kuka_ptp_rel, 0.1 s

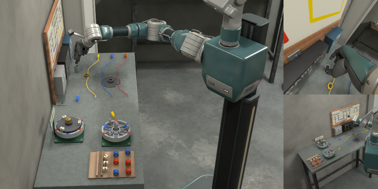R joints 124 111 -115 93 -141 86 -75, 310 -729 72, 31 -14 -94, -43 -90 -1, 20, tips 15 22 124, 15 71 126, 6 43 75, -10 40 66, -22 39 59. Torso joints 630. Base. Camera 1256 846 1063, -55 -62 -55, -75 66 1

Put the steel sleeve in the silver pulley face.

PTP_REL {A1 -0.03, A2 -0.05, A3 -0.05, A4 -0.14, A5 0.03, A6 -0.13, A7 0.00}
GRIP(20.8)
